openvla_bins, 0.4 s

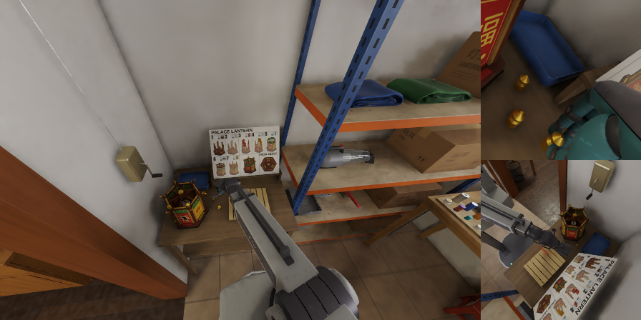R -118 202 979, 0 71 70, -53 -59 60, 5, tips 15 39 121, 24 61 123, 6 55 121, -8 28 64, -17 31 56. Base. Camera 880, 0 -72 -70

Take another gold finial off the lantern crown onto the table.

128 142 143 128 123 124 0 128 124 130 128 130 128 128 131 128 128 128 128 128 128 128 128 128 128
